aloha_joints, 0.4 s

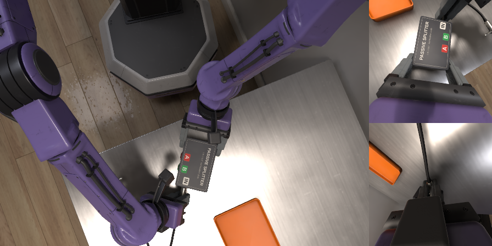R joints 106 -7 14 52 35 -60 38, 625 -18 23, -1 45 -89, -39 -83 -41, 12. L joints 127 9 29 120 19 34 118, 504 55 35, 57 -27 -77, -43 -90 0, 80. Torso joints 712. Camera 497 17 897, -6 1 -100, 20 98 0
[2.212, 0.166, 0.503, 2.089, 0.326, 0.601, 2.065, 0.85, 1.850, -0.130, 0.252, 0.915, 0.606, -1.043, 0.661, 0.12, 0.712]

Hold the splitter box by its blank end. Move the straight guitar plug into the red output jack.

[2.219, 0.172, 0.497, 2.105, 0.326, 0.594, 2.061, 0.74, 1.780, -0.130, 0.233, 0.767, 0.602, -1.115, 0.703, 0.00, 0.712]
